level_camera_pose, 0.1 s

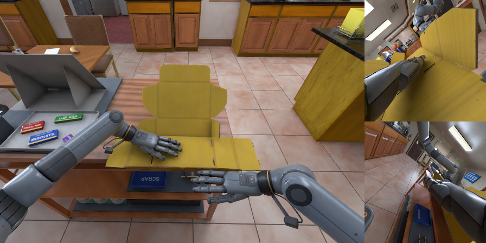R 127 542 203, -28 96 6, -93 -29 21, 29, tips 58 103 74, 34 144 95, 6 153 101, -22 145 97. L -104 588 383, 30 95 -5, -94 31 12, 28, tips 58 -103 74, 33 -142 97, 6 -153 101, -22 -144 97. Base. Head 0 45. Camera 1398, 0 71 71, 100 0 0
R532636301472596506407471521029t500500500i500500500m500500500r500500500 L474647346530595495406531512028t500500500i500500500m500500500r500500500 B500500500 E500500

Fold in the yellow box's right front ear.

R544636299479598504404479519029i500500501r500499501 L473649345526596494404526512013i500502502m500512512r500503504
